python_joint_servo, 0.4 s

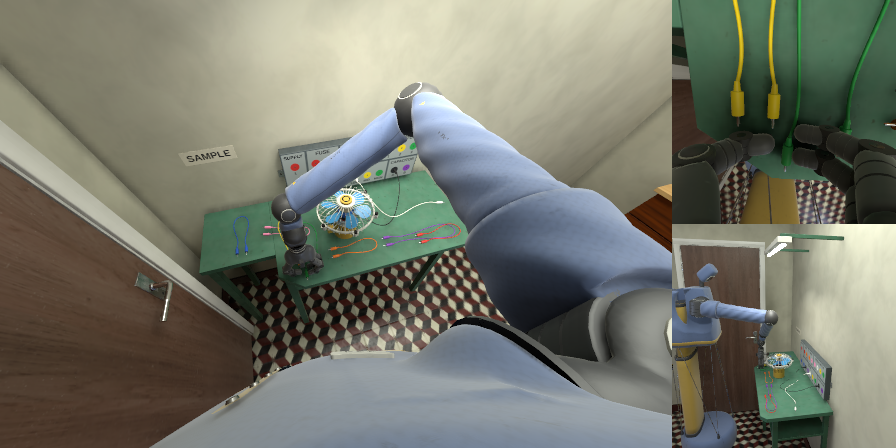R joints 85 13 -123 110 -60 -13 -90, 546 18 3, -4 -2 -100, 7 -100 1, 21, tips 0 -22 158, 15 21 160, -15 21 160. Torso joints 861. Base. Head -12 53. Camera 130 -22 848, 59 -13 -80, -22 -98 0
arm.servo_j([1.491, 0.232, -2.147, 1.917, -1.045, -0.226, -1.575])
arm.gripper.move(0.021)
arm.move_thumb(0.000, -0.022, 0.158)
arm.move_index(0.015, 0.021, 0.160)
arm.move_middle(-0.015, 0.021, 0.160)
torso.move(0.861)
base.move(0.000, 0.000, 0.000)
head.move(-0.218, 0.918)

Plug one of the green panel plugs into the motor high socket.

arm.servo_j([1.488, 0.239, -2.146, 1.921, -1.034, -0.235, -1.580])
arm.move_thumb(0.000, -0.023, 0.159)
